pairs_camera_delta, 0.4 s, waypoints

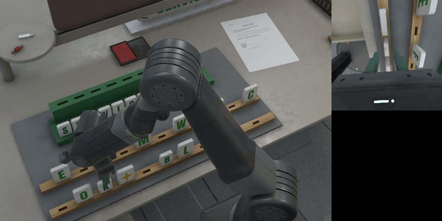R -180 184 1272, 0 62 78, -46 -69 55, 36. Base. Camera 1223, 0 -62 -78

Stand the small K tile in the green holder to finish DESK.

position x=-1 y=+34 z=+42 | base forward=+0 left=+0 turn_left=+0.0
